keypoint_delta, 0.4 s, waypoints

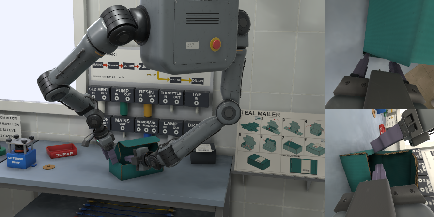R -147 647 1776, -66 25 71, -17 -97 18, 0. L -225 649 1781, 30 94 18, 51 1 -86, 60. Base. Camera 731, 0 23 97, 100 -1 0

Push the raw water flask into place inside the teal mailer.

R473498529519546487514549493 L502506499500500494495501501 B500500500
